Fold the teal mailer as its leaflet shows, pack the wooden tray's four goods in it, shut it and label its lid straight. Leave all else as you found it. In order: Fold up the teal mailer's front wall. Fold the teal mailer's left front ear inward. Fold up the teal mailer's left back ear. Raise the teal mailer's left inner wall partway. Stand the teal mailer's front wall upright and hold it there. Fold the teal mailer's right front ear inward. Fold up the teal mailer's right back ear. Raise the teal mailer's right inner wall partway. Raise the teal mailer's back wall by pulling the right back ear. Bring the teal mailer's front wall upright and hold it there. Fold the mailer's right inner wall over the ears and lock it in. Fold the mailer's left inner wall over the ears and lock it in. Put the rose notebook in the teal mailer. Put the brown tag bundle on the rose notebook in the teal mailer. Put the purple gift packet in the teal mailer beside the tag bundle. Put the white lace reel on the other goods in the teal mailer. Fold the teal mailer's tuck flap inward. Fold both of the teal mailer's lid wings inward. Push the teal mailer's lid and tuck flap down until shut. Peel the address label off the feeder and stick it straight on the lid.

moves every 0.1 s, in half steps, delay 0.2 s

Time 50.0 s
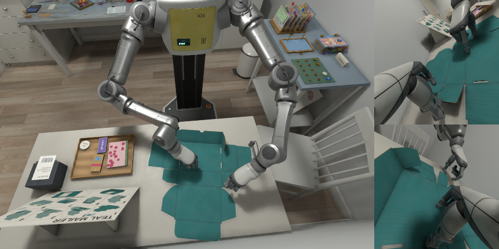C559 R501714322503600497586496449058t510496634i516593639m507548568r489546560e410659389 L551706294490598485585516550024t515478622i517423624m507453580r489457571e602636389

Rt502546497
Rt502546497
Rt502546497 L510516497
Rt502546497 L529530494
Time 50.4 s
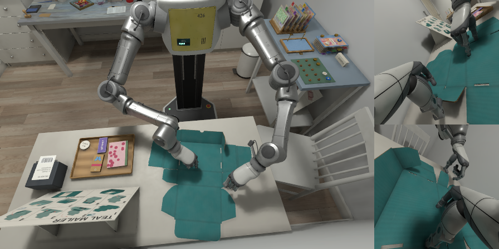C559 R501714322503600497586496449058t510496634i516593639m507548568r489546560e410659389 L550705295490598485585516550022t515476622i517423624m507453580r489457571e602636389

Rt502546497 L535548495
Rt502546497 L529560494t500498500
Rt502546497 L503550497t500502501
Rt502546497 L473522499t499504501
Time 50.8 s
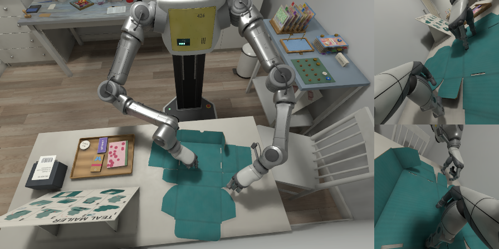C559 R501714322503600497586496449058t510496634i517593639m507548568r489546560e410659389 L555712294489598486585517549018t516472621i517423624m507453580r489457571e601640390

Rt502546497 L465498498
Rt502546497 L472484494
Rt502546497 L475470495
Rt502546497 L467460498
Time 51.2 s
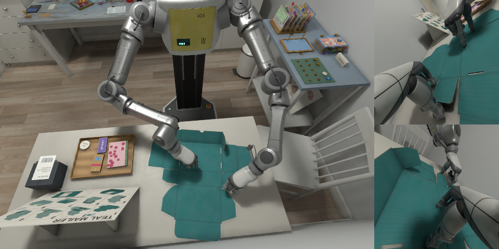C559 R501714322503600497586496449058t510496634i517593639m507548568r489546560e410659389 L551715294489598485585516550022t515476622i517423624m507453580r489457571e597644390

Rt502546497 L457462502
Rt502546497 L450472502
Rt502546497 L444484502
Rt502546497 L443494500
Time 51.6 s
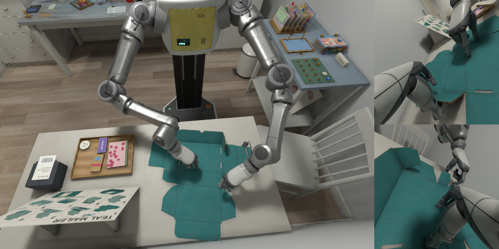C559 R501714322503600497586496449058t510496634i516593639m507548568r489546560e410659389 L543707294490598485585516550023t515477623i517423624m507453580r489457571e598638388

Rt502546497 L443508500
Rt502546497 L446518501t500499499
Rt502546497 L452528501t500498499
Rt502546497 L460536499
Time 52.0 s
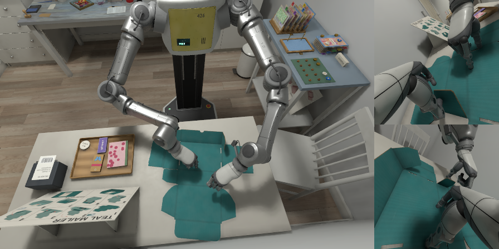C559 R501714322503600497586496449058t510496634i516593639m507548568r489546560e410659389 L531706295490598486585516550023t515477623i517423624m507453580r489457571e594635386

Rt502546497 L473540499
Rt502546497 L483536498
Rt502546497 L493524498
Rt502546497 Lt500499501
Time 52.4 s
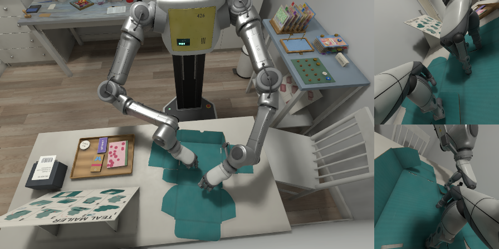C559 R501714322503600497586496449058t510497634i517593639m507548568r489546560e410659389 L523713296490598486585516550022t515476622i517423624m507453580r489457571e587640385

Rt502546497 L507496499
R498544501t502546497 L519474498
Rt502546497 L536460494t500499501
Rt502546497 L546460496t500500501
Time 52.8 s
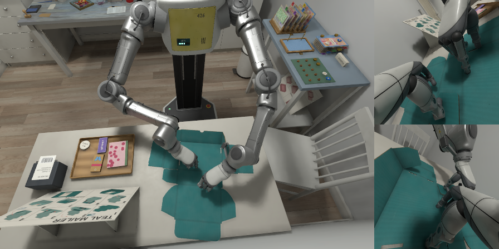C559 R501714322503600497586496449058t510496634i517593639m507548568r489546560e410659389 L523713296490598486585516550021t515475622i517423624m507453580r489457571e586641385

Rt502546497 L551470496
Rt502546497 L556478495t500501500
Rt502546497 L560464500
Rt502546497 L560442507
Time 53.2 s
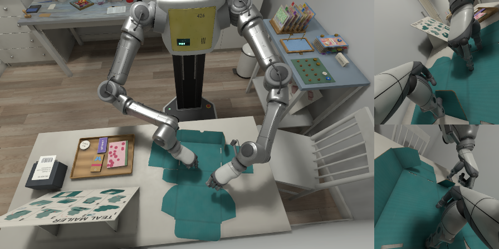C559 R501714322503600497586496449058t510496634i516593639m507548568r489546560e410659389 L533704295490598485585516550021t515475623i517423624m507453580r489457571e594635385

Rt502546497 L571448520
Rt502546497 L583476535
Rt502546497 L593498543
Rt502546497 L595508546
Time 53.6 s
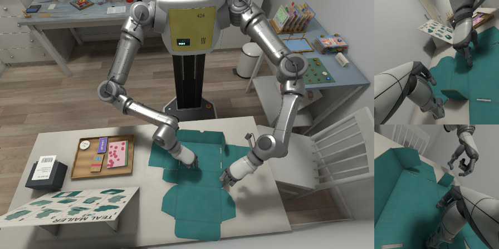C559 R501714322503600497586496449058t510496634i516593639m507548568r489546560e410659389 L547694299490598485585517550022t515476623i517423624m507453580r489457571e607627389

Rt502546497 L591520547
Rt502546497 L583532551
Rt502546497 L577544553
Rt502546497 L573550554
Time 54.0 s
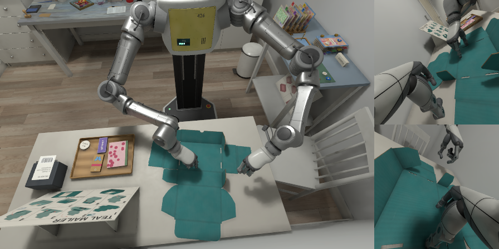C559 R501714322503600497586496449058t510496634i516593639m507548568r489546560e410659389 L567696309490598485585517550022t515476623i517423624m507453580r489457571e624625400

Rt502546497 L556564549
Rt502546497 L534576542
Rt502546497 L516560526
Rt502546497 L505528509
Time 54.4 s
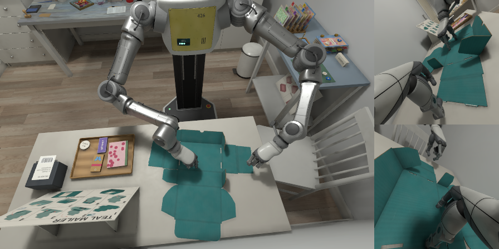C559 R501714322503600497586496449058t510496634i516593639m507548568r489546560e410659389 L580708321489598485585517550022t515476623i517423624m507453580r489457571e634631411

Rt502546497
Rt502546497
Rt502546497
Rt502546497 L495510497
Rt502546497 L485520497
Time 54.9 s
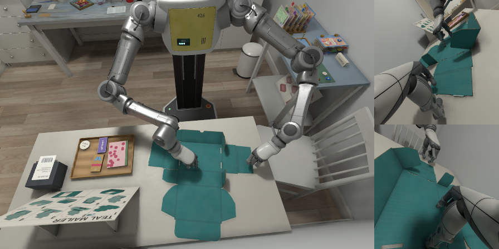C559 R501714322503600497586496449058t510496634i516593639m507548568r489546560e410659389 L582713323489598485585517550022t515476623i517423624m507453580r489457571e635635414

Rt502546497 L483522498
Rt502546497 L487516497
Rt502546497 L487510497
Rt502546497 L483508498
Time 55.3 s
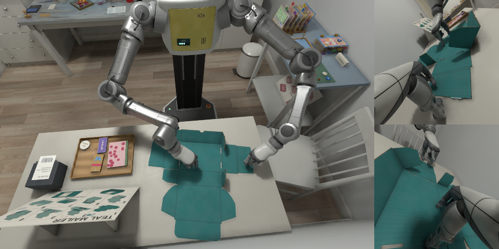C559 R501714322503600497586496449058t510496634i516593639m507548568r489546560e410659389 L579716323489598485585517550022t515476623i517423624m507453580r489457571e634637413

Rt502546497 L484508500
Rt502546497 L489506499
Rt502546497 L494504499
Rt502546497 L494502499
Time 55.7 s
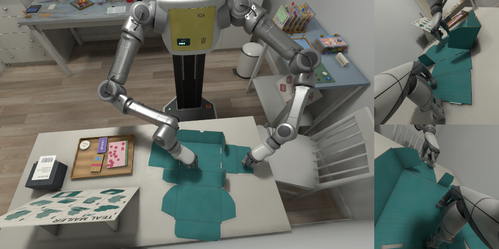C559 R501714322503600497586496450058t510496634i516593639m507548568r489546560e410659389 L577716323490598485585516550023t515477622i517423624m507453580r489457571e633637412

Rt502547497 L497498500
Rt502546497 L499494498
Rt502547497 L506494498t501497500
Rt502546497 L516498497
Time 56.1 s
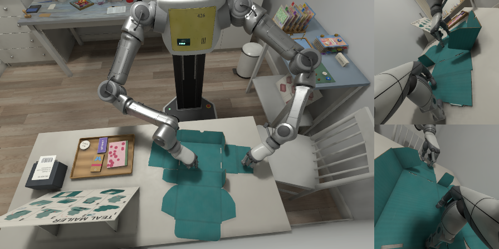C559 R501714322503600497586496449058t510496634i516592639m507548568r489546560e410659389 L577716323490598485585516549024t515478623i517423624m507453580r489457571e633636412

Rt502546497 L516506497t501497499
Rt502546497 L507516496t500500499
Rt502546497 L493516498
Rt502546497 L483510498t500501500
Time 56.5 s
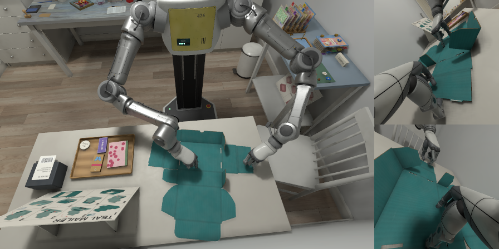C559 R501714322503600497586496449058t510496634i516593639m507548568r489546560e410659389 L579715323489598485585517550021t515475622i517423624m507453580r489457571e634636413

Rt502546497 L483504498t500501501
Rt502546497 L490500498
Rt502546497 L493498498
Rt502546497 L496496498
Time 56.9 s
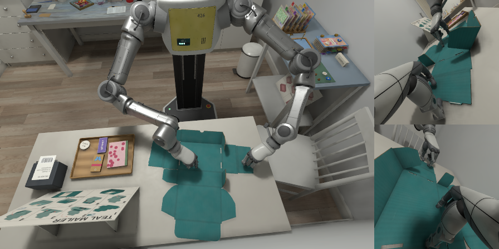C559 R501714322503600497586496450058t510496634i516593639m507548568r489546560e410659389 L577716323490598485585516550023t515477622i517423624m507453580r489457571e633637412

Rt502547497 L496492498t500497500
Rt502547497 L497486500
Rt502546497 L496480498t501496499
Rt502546497 L494478499
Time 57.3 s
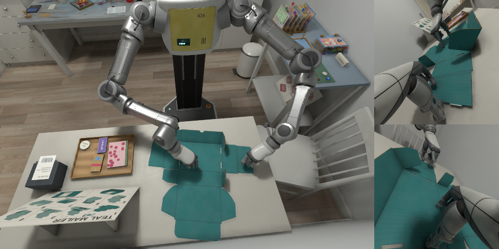C559 R501714322503600497586496449058t510496634i516592639m507548568r489546560e410659389 L576715323490598485585516550025t515479623i517423624m507453580r489457571e633636412

Rt502546497 L494476499t501495499
Rt502546497 L492476499t501495499
Rt502546497 L490474498t501495499
Rt502547497 L490474500
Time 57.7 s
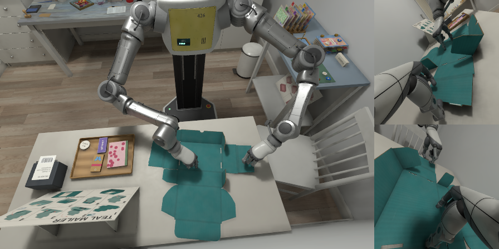C559 R501714322503600497586496449058t510496634i516592639m507548568r489546560e410659389 L576710323490598485585516550024t515478623i517423624m507453580r489457571e635632412

Rt502546497 L492482499t501494499
Rt502546497
Rt502546497
Rt502546497
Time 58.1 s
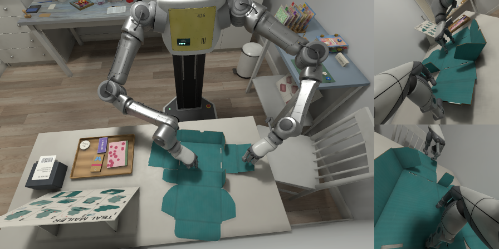C559 R501714322503600497586496449058t510496634i516593639m507548568r489546560e410659389 L575705324490598485585516550023t515477622i517423624m507453580r489457571e636628412

Rt502546497 L496502498
Rt502546497 L483480498500502500500
Rt502546497 L463450502500506500500
Rt502547497 L444434505500514500500
Rt502547497 L433436506503520500500
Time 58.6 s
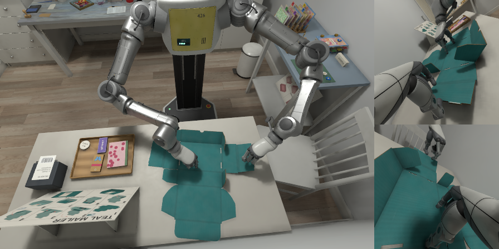C559 R501714322503600497586496449058t510496634i516592639m507548568r489546560e410659389 L574703324489598485585517549022t515476622i517423624m507453580r489457571e636627412

Rt502546497 L424446506503522500500
Rt502546497 L420456507500524500500
Rt502546497 L417470506500524500500
Rt502546497 L414484506502524499500
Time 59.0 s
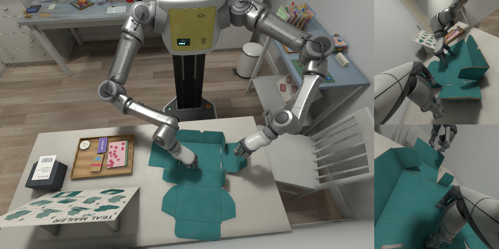C559 R501714322503600497586496450058t510496634i516593639m507548568r489546560e410659389 L560689326488598487591516538021t516475622i517423624m507453580r489457571e633618407

Rt502546497 L416498505503518500500t500499500
Rt502546497 L424504503501510502500
Rt502546497 L470504499500492500500t500501500
Rt502546497 L525496492498474501500
